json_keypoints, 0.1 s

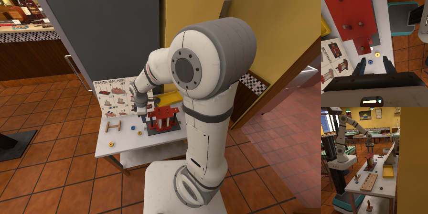R 400 230 186, 0 0 -100, -100 -4 0, 50. Base. Camera 2 147 721, 66 -3 -75, -4 -100 0
{"arm": {"points": [399.5, 230.9, 305.7, 434.8, 231.7, 185.7, 364.4, 229.1, 185.7]}, "base": [0.0, 0.0, 0.000]}

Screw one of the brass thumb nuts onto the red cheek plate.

{"arm": {"points": [385.6, 266.0, 268.1, 420.8, 265.8, 148.1, 350.4, 265.9, 148.1]}, "base": [-0.1, 0.0, 0.000]}
